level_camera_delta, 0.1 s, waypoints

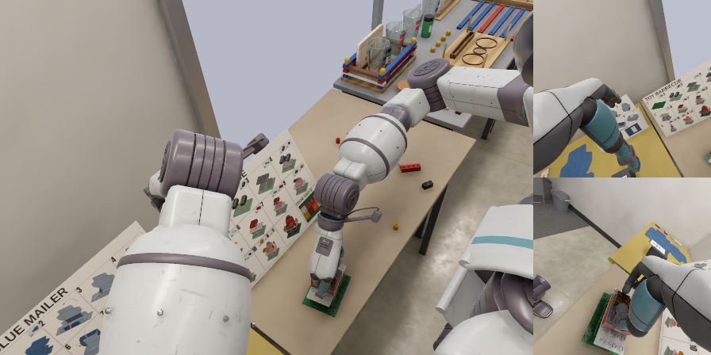R 44 955 486, 3 100 1, -49 2 -87, 14, tips 24 34 134, 26 80 135, 9 56 78. L -194 547 408, 0 100 0, 77 0 -64, 119, tips 22 14 152, 30 -130 154, 6 -130 154. Base. Camera 1052, -9 74 67, 99 12 0

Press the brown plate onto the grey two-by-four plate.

R500504500500500500486t500502499i501495498m500499501 L500500500500500499500 B501500500
